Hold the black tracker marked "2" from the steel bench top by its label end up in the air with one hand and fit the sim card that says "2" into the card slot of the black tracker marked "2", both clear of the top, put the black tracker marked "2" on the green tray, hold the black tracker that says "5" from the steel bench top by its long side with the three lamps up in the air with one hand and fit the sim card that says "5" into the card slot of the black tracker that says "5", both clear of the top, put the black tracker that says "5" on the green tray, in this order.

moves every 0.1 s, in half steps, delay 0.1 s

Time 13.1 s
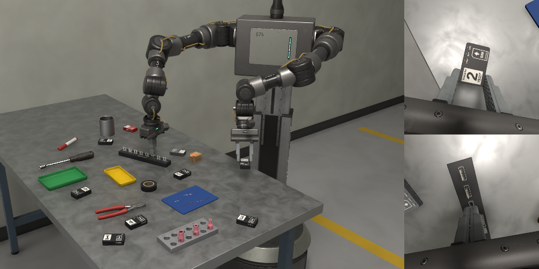C522 R447693679500600500449500414000e451593733 L542690654499587450400500502039e598605684

R513460500496496499500 L511480510510510508500
R528450499494492498500 L516474514515514512500
R555442500491486495500 L520468515518516515500
R580442500486480491500 L523464519522518516500
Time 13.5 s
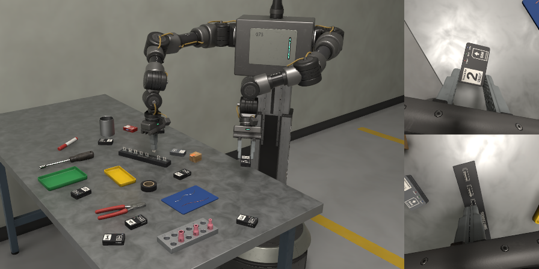C522 R450687679501600498452499412000e449589735 L544687656492589455400495508039e605602680

R597444500483476488500 L522462521522520516500
R601446501481476487500 L522460522522520516500
R603446502481474487500 L522460522522520516500
R604446500481474487500 L522460521522518516500
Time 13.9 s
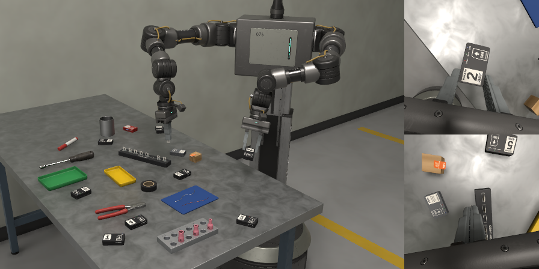C522 R469675679510599487467491406000e443582742 L548679661476593472404481520039e625598671

R606446499479472486500e494480513 L522462521522518516500e580486483
R606446501482474485500 L522460521521520518500
R605444503482474485500 L524458521521520518500
R605444503481474487500 L524460523522520516500
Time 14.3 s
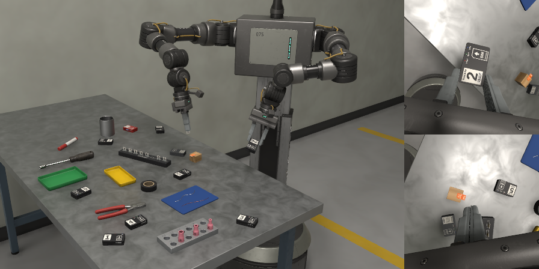C522 R490664679522595477483480403000e442579744 L553671665463592489410467529039e641596669

R605444503479472486500 L522460522522520516500
R606444501479472486500 L522460522522520516500
R603446502481474487500 L524460521522518516500
R606444501481474487500e515482480 L524458521522518516500
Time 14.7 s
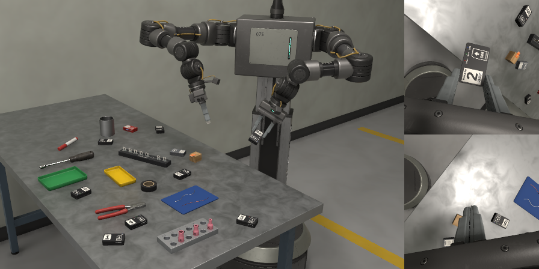C522 R508654680533590470497469405000e443578743 L557664669454588506418455534039e650595669

R605444503481474487500e519484477 L526458522522520516500
R607444503481472487500 L524458523522520516500
R604444505481472487500 L526458524522520516500
R601448503481474487500 L524458521522518516500
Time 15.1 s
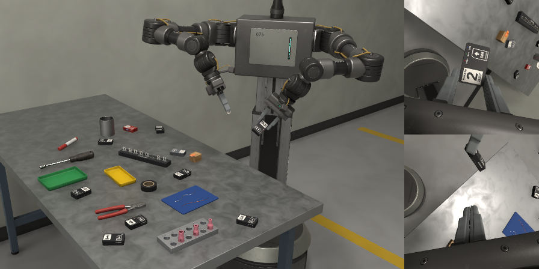C522 R531642681547581466512455411000e448575737 L562655674445579527429439536039e661595670

R591464500485478488500 L525460519520518515500
R579484493488484492500 L521464518519516513500
R556506490493492495500 L516474514514512509500
R536518487497496497500 L509484510508508507500
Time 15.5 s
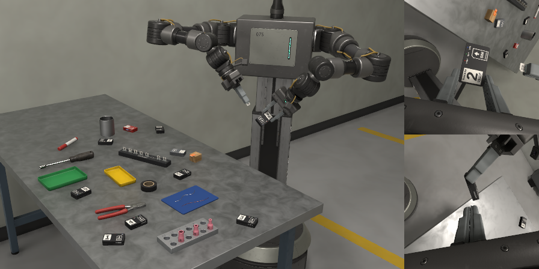C522 R548636680557574465521446418000e454576730 L567647677442569543440428535039e666595671

R518516491 L504492506
R506508496
hold
hold
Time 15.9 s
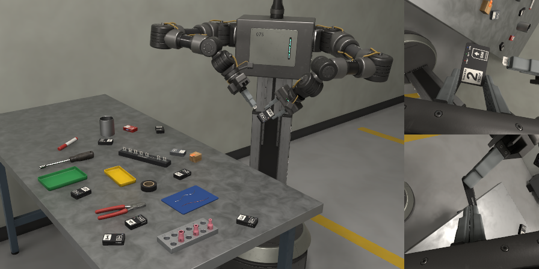C522 R552639679558574466521446419000e455578728 L568646678442567546442426535039e667595671

hold
hold
R511512493e512498489
R522522486503500499500e520510479
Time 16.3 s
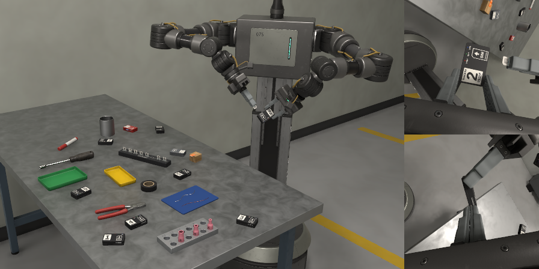C522 R552639678558574465521445419000e456578728 L568646678442567546442426535039e667596671

R522522484e520514479
R517514489
R508512494
R504506499
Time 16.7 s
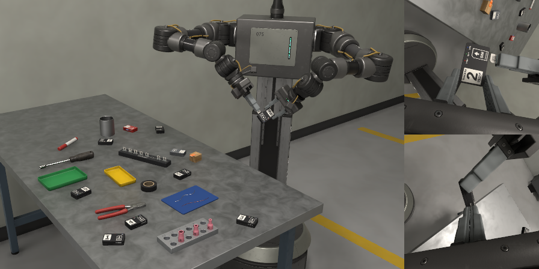C522 R556643676559574466520446418000e459580724 L568646678442567546442426535039e667595671

R502504501497498501500
R501502503497496503500
R502502501500498500500
R503500497503504497500
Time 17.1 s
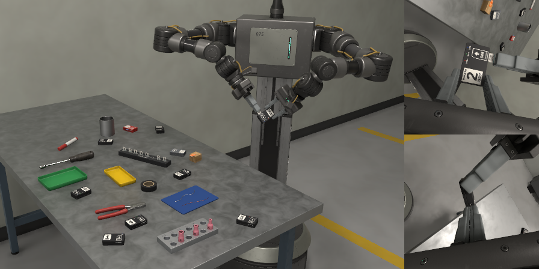C522 R556643676558574466522446419000e460581724 L568646678442567546442426535039e667595671

R503502497503502499500
R503502499497498501500
R502502501
hold
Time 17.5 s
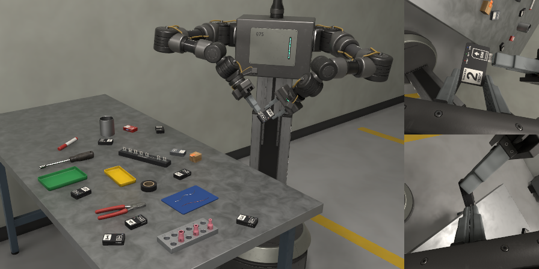C522 R556644676559574466522446419000e460581724 L568646678442567545442426535039e667595671

hold
R500502500503502499500
R502502501503504497500
R503502499500500500500
R503502499497494503500
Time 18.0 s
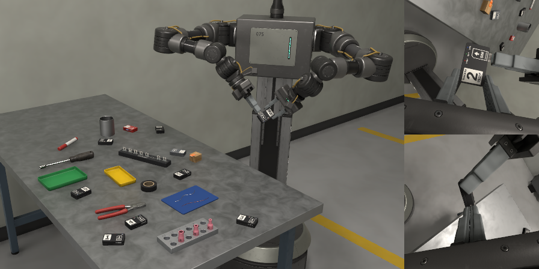C522 R557644676559573466520446418000e460581724 L568646678442567546442426535039e667595671

R503502499497496503500
R502502501500500500500
hold
hold
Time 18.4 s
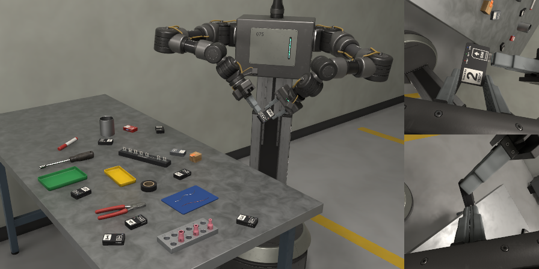C522 R557644676559574466522446419000e460581724 L568646678442568545442426535039e667595671

hold
R503504499500500500500
R505506498
R508508496
R508508496
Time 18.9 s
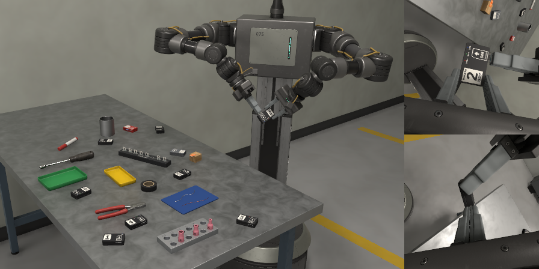C522 R557645675559574466521446419000e461582723 L568646678442568545442427535039e667595671

R505508498
R503504499
hold
hold
R500500500
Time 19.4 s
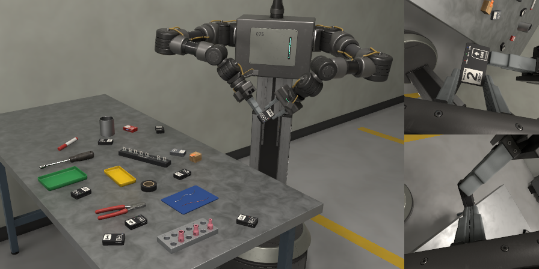C522 R558645675559574467521446419000e461583723 L568646678442568545442427535039e667595671

R497498501500500500513
hold
hold
L500498500502500501500
R499496502
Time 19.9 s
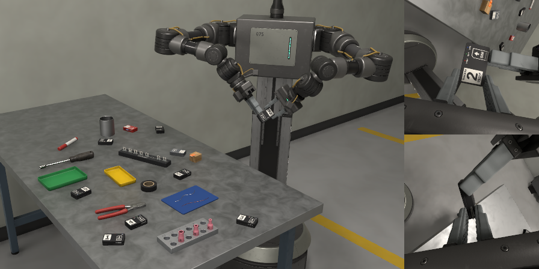C522 R558645675559574467521446419013e461582723 L568646678442567546443426535039e667595671

R492488506
R485482512
R485484514
R491494514
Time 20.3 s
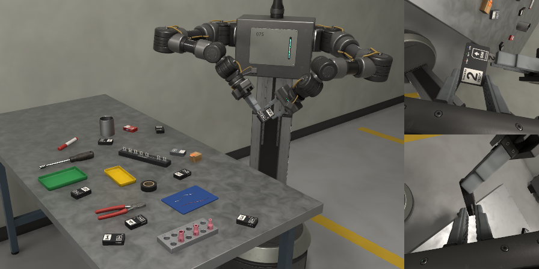C522 R555643677559574466521446419013e459581725 L568646678442567546443426535039e667595671

R494502511
R497506508
R502508505
R506508502
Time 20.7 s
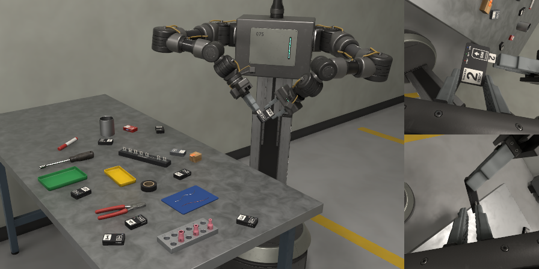C522 R555644678559574467521446419013e458581726 L568646678442567546442426535039e667595671

R507508498
R508510496
R508510494 L500500500
R508512494
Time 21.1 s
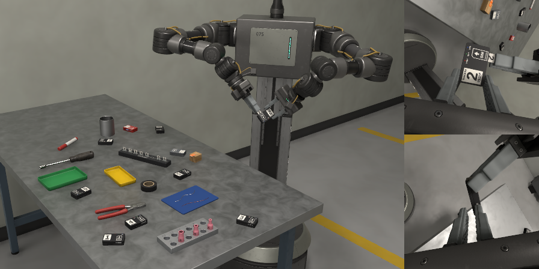C522 R556645678559574467521446419013e459583725 L568646678442567546442426534039e667595671

R506510496
R505506498
R502502501
R499498502
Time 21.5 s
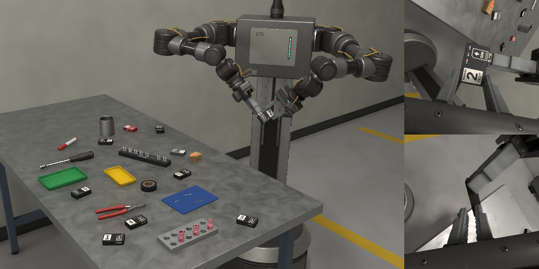C522 R557646677559574466521446419013e459583724 L568646678442568546441427534039e667595671

hold
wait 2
R497496501 L502500501
R492492504 L504504499
R485482507 L510510497
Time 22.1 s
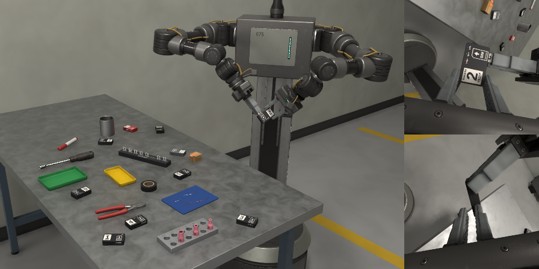C522 R556645678559574467521446419013e459583725 L568646678442567546442426535039e667596671

R479474512 L513514494
R476468515 L513516492
R478470516 L513516492
R481476512e485476518 L510514495
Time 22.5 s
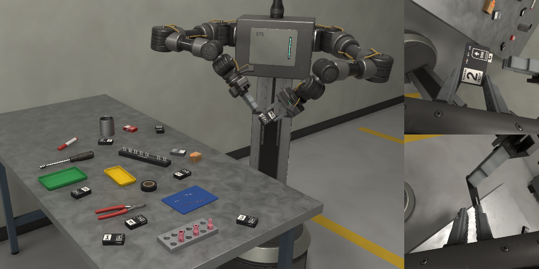C522 R552640680559574466521446419013e455579729 L570649677442567546443426535039e669597671

R488484509 L508508496
hold
hold
R500500500 L500500500
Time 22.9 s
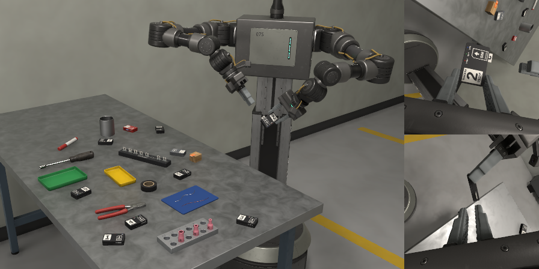C522 R550638681559574466521446419013e453577730 L571650676442567546442426535039e669597672

hold
hold
B501500498
B504500492
B509500483
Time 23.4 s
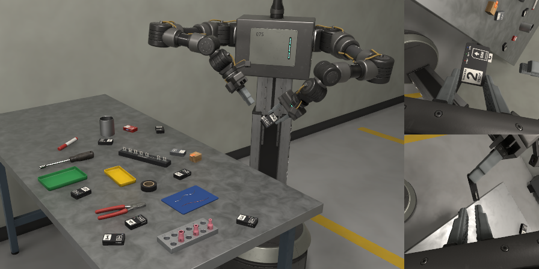C522 R549638681558574466521446418013e453577731 L571650676442567546443426535039e668597670

B514500473
R494502498 L494502498 B519499463
B523499454
B527499447
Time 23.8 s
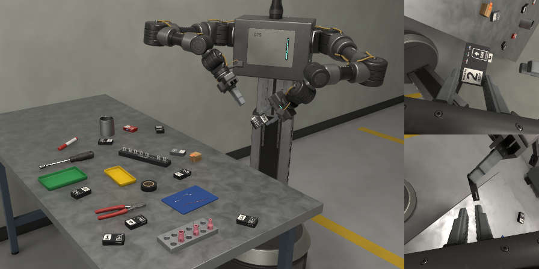C522 R535638678555574460512446417013e444577738 L556650671447567552447426541039e652597656

B530498441
B534498433
B537498430
R496500501 L496500501 B540497425
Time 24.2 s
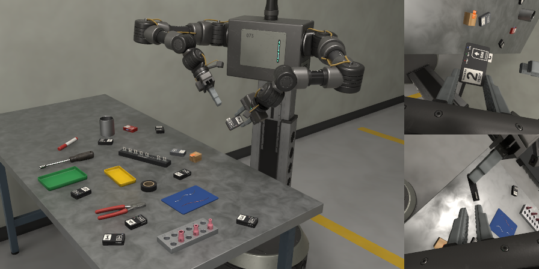C522 R510638678546574451497446416013e431577752 L529650666457567561455426550039e620597633

R496500501500502500500 L496500501500502500500 B541497419
B542497419
B544496417
B544496416
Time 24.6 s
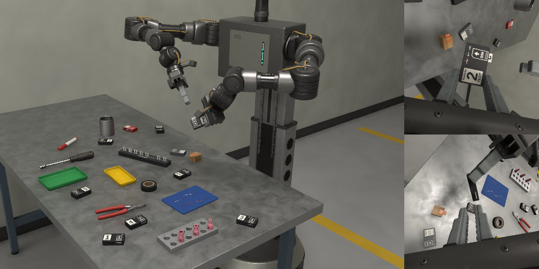C522 R480638682534574442479446419013e421577769 L497650667472567569467426558039e586597618

B543496418
B542497420
B541497423
B540497425
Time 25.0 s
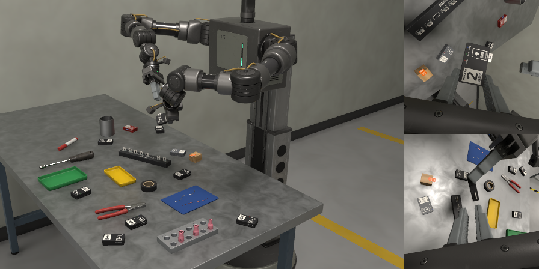C522 R446638697518574435457446427013e412577800 L457651678492567574484426565039e523597606

B537497430
B533497437
L502498501 B530498443
R504498499 B527498451
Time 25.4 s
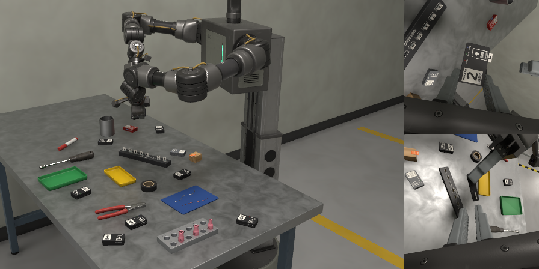C522 R424638713505574433444446437013e411577820 L431651692506567574497426567039e482597609

B522498459
R503500497 L503498497 B518499466
L503498497500498500500 B513499476
R504498499500498500500 L505498498 B508499483
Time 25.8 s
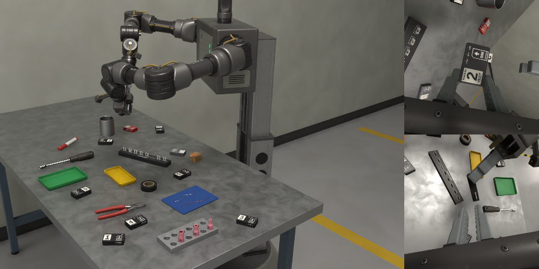C522 R413638723498574432438446443013e412577831 L419651701514567573504426567039e461597613

R505498498 L505498498 B504499491
hold
hold
hold
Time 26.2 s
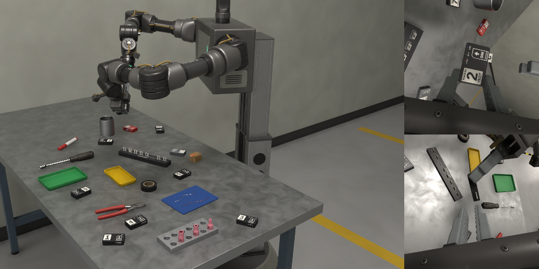C522 R413638724497574432438446444013e412577832 L418650702514567573504426567039e458597613

hold
hold
L493506489497502503500 B500500500
L484516473494504511500
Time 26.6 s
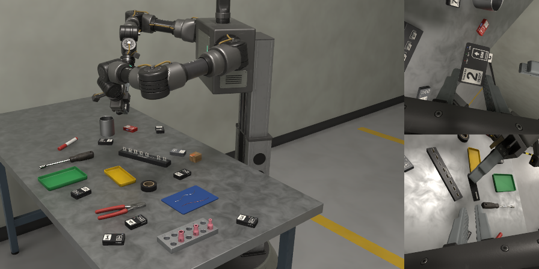C522 R413638724497574432437446444013e412577832 L417651702514567572505426567039e458597614

L467530448489506519500
L453542429483508526500
L442548416479508529500
L440552411479510531500
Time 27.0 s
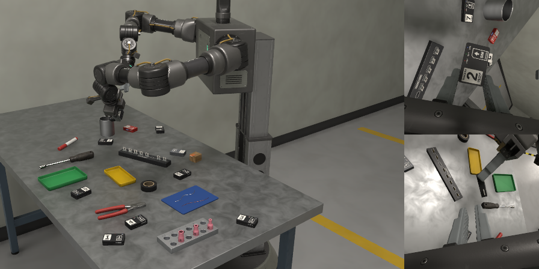C522 R413638724497574432437446444013e412577832 L409658689507576565519435574039e458594613

L441552409478510533500
L441550409478510533500
L439550409477510534500
L439550409477512534500
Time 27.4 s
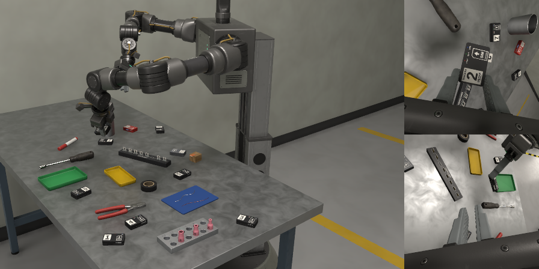C522 R413638724497574432437446444013e412577832 L397668671493584553537453580039e459593613

L438550411478510533500
L438550411478510533500
L439552409478510533500
L440550411478510533500
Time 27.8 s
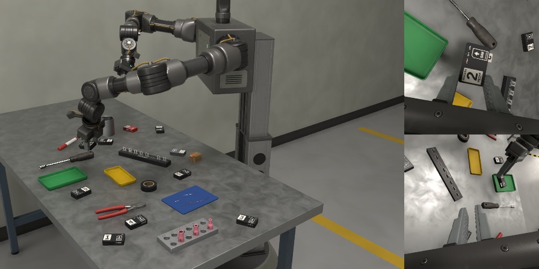C522 R413638724497574432437446444013e412577832 L387677656480588543550472582039e459594613

L440548411480510533500
L444544419481510531500
L455534435484508526500
L470522460490504518500
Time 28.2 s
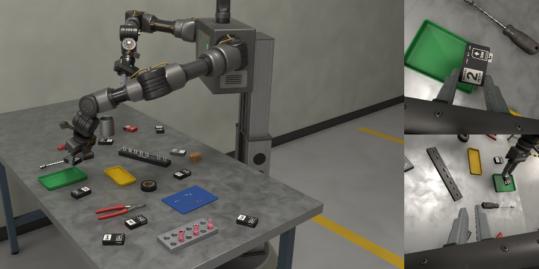C522 R413638724497574433437446444013e412577832 L376686639465588533560494580039e458599614

L486510480
L496504492497500503500
L500500500
hold
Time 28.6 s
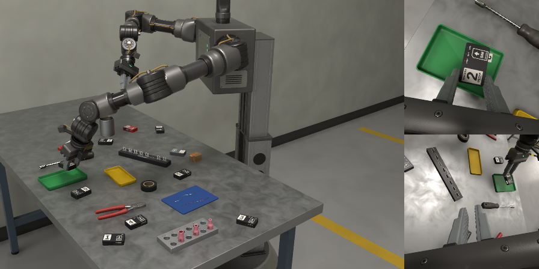C522 R413638724497574432437446444013e412577832 L373688635460587530561501579039e458601615

hold
L501508504502500501500
L503520510
L504538512
L502548511
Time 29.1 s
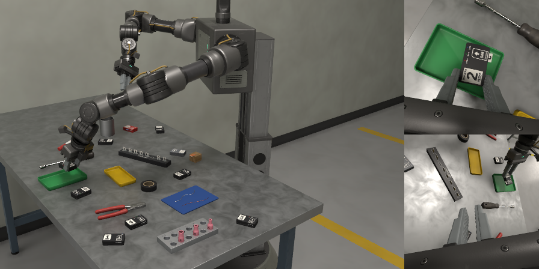C522 R413638724497574432437446444013e412577832 L373691636460586531561500579039e458604615

L504550508
L501540504
L500526500
L500514500500500500510
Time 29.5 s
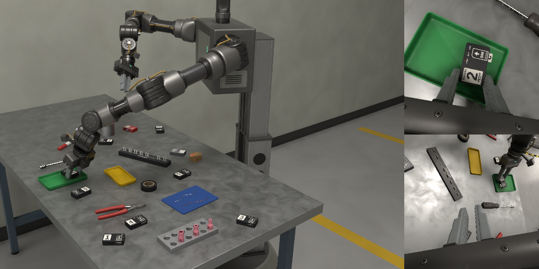C522 R412638724497574432437446444013e412577832 L373700637460586531561500579039e457609619

L502504501500500500508
hold
L500500500
hold
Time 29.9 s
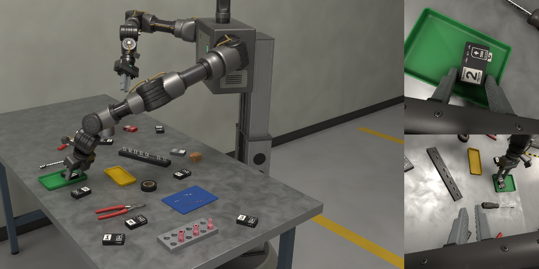C522 R413638724497574432437446444013e412577832 L373701637460586531561500579047e457610619

hold
hold
L500490500
L500478500
L502460501
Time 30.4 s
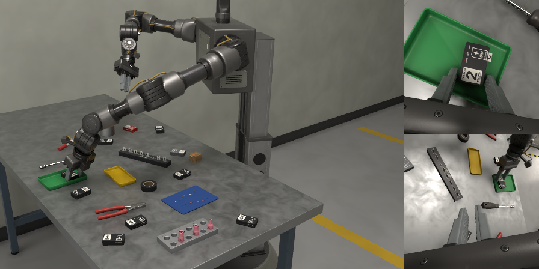C522 R413638724497574432437446444013e412577832 L373699637460586531561500579047e457609618

L508448507499500497497
L525444519498500495500
L546452533494498492500
L570464550492496487500
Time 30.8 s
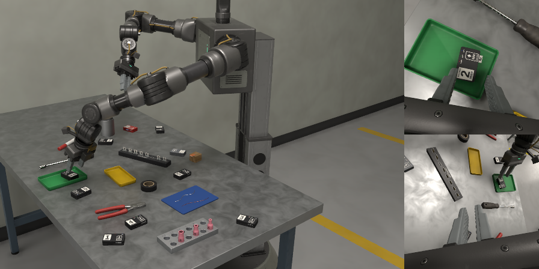C522 R413638724497574432437446444013e412577832 L378689641462588529560500580044e460601612

L582470562489496483500e509458480
L590478570488496481500
L595484569488496481500
L595490569488496481500
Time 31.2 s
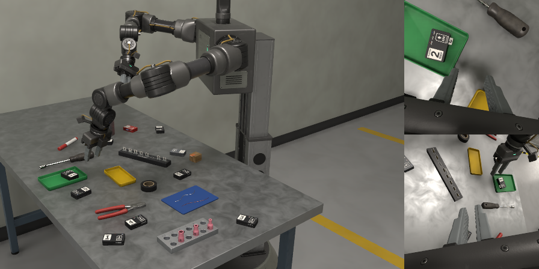C522 R413638724497574432437446444013e412577832 L395685653472594520558500582044e462594609

L594492571488496481500
L594494571488496479500
L594496571488494479500
L594500571486494478500
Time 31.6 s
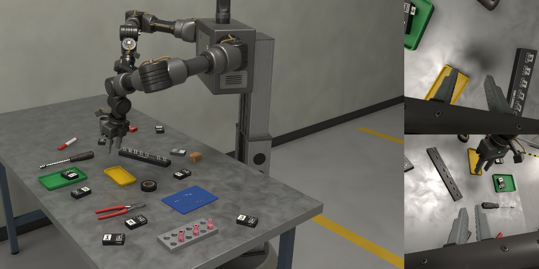C522 R413638724497574432437446444013e412577832 L413683667483598512555499584044e458592613

L594504571486496480500e454490560
L592506570488496481500
L588508564488496481500
L568510549491496484500e464498560
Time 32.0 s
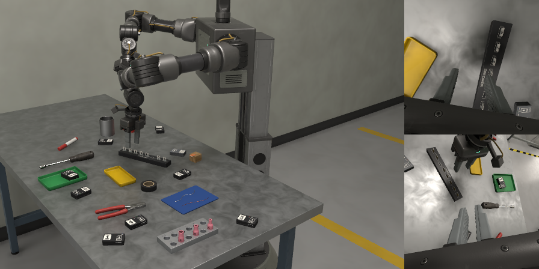C522 R413638724497574433437446444013e412577832 L431684680495600503552500585044e449591625

L546506533493498489500e471484547
L522502516e484482526
L511502506e494496511
Le499496502
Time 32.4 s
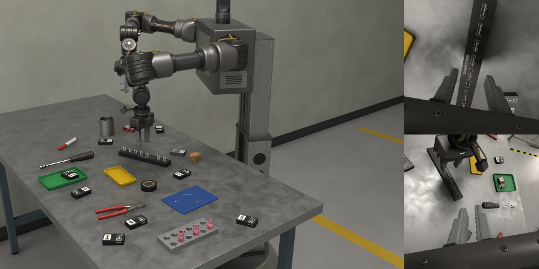C522 R412638724497574432438446444013e412577832 L436684685500600500551500586044e446589631

hold
hold
L495508502500500500471
L492520506
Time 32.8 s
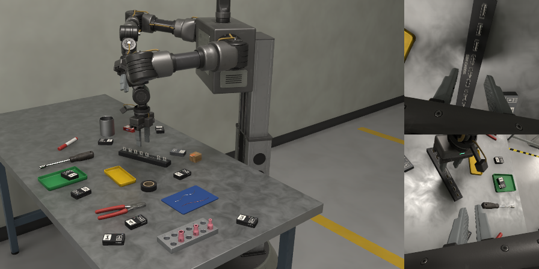C522 R413638724497574432437446444013e412577832 L437685685500600500551500586044e446589631

L488540509
L487550508500498500500
L492552506
L495540502
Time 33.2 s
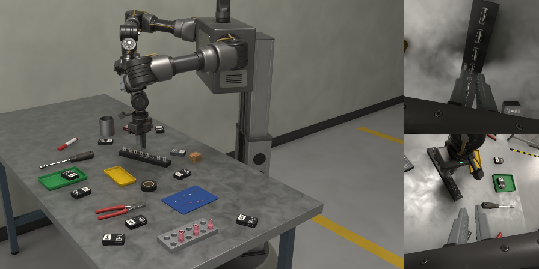C522 R413638724497574432437446444013e412577832 L434694686500600500551500586015e445596634

L499526502
L500514500
hold
hold
